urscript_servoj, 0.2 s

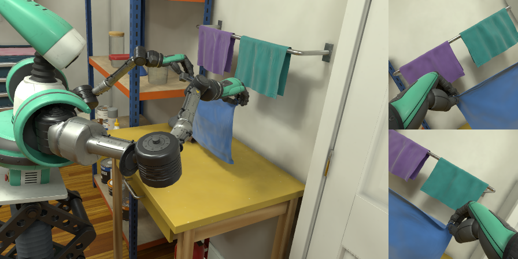R joints 98 60 -76 112 38 -47 65, 630 -160 1168, 61 23 -76, 77 7 64, 0, tips 16 45 122, 21 56 125, 4 54 124, -12 51 122, -27 53 109. L joints 59 40 -26 113 32 -63 37, 629 164 1174, 62 -23 -75, -76 7 -65, 0, tips 15 -40 125, 23 -51 126, 4 -48 126, -13 -47 121, -28 -48 109. Torso joints 242. Base. Camera -59 -1067 1515, 47 80 -38, 87 -48 7
servoj([1.7109, 1.0549, -1.3289, 1.9566, 0.6654, -0.8143, 1.1421]) # right
rq_move(255) # right
set_thumb([0.016, 0.045, 0.122]) # right
set_index([0.021, 0.056, 0.125]) # right
set_middle([0.004, 0.054, 0.124]) # right
set_ring([-0.012, 0.051, 0.122]) # right
set_little([-0.027, 0.053, 0.109]) # right
servoj([1.0340, 0.7023, -0.4569, 1.9651, 0.5584, -1.1052, 0.6413]) # left
rq_move(255) # left
set_thumb([0.015, -0.040, 0.125]) # left
set_index([0.023, -0.051, 0.126]) # left
set_middle([0.004, -0.048, 0.126]) # left
set_ring([-0.013, -0.047, 0.121]) # left
set_little([-0.028, -0.048, 0.109]) # left
set_torso([0.242])
set_base([0.000, 0.000, 0.0000])

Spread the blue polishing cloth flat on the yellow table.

servoj([1.6663, 1.0530, -1.3523, 1.9494, 0.6115, -0.7855, 1.1773]) # right
set_thumb([0.017, 0.053, 0.119]) # right
set_index([0.020, 0.048, 0.122]) # right
set_middle([0.004, 0.053, 0.123]) # right
set_little([-0.027, 0.054, 0.109]) # right
servoj([0.9755, 0.7081, -0.4660, 1.9593, 0.5331, -1.0590, 0.6486]) # left
set_thumb([0.017, -0.060, 0.117]) # left
set_index([0.020, -0.039, 0.121]) # left
set_middle([0.004, -0.043, 0.123]) # left
set_little([-0.027, -0.049, 0.109]) # left
set_torso([0.258])
set_base([0.000, 0.000, 0.0003])
